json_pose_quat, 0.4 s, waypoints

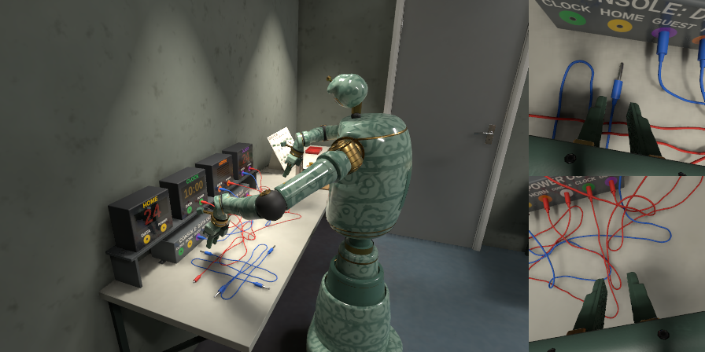R 411 -167 212, 41 0 -91, 1 -100 0, 26. L 549 356 65, 37 -4 -93, -9 -100 0, 26. Base. Camera -93 1262 753, 38 -86 -34, -92 -40 -2
{"right": {"position": [0.411, -0.167, 0.212], "rotation": [0.002, 0.978, 0.004, 0.207], "gripper": 0.026}, "left": {"position": [0.549, 0.356, 0.065], "rotation": [0.011, 0.981, -0.045, 0.187], "gripper": 0.026}, "base": [0.000, 0.000, 0.000]}

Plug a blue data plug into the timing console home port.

{"left": {"position": [0.568, 0.355, 0.025], "rotation": [0.009, 0.980, -0.045, 0.191]}}
